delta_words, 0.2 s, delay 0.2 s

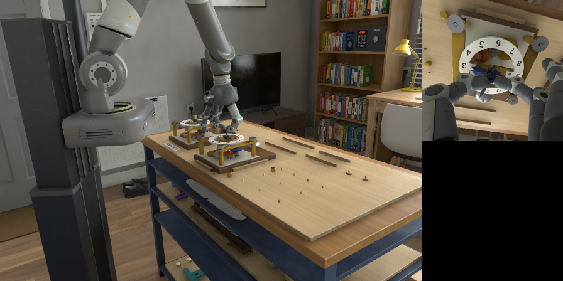R 37 330 1177, 4 100 2, -65 1 76, 9, tips 0 -20 159, 30 94 176, 0 13 160, -30 96 176. Base. Camera 461, -1 30 95, 100 5 0

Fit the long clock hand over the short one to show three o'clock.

R down 11 near 1 tipaway 0 close 9t500509495i500500500m500486493r500500500 B500500500
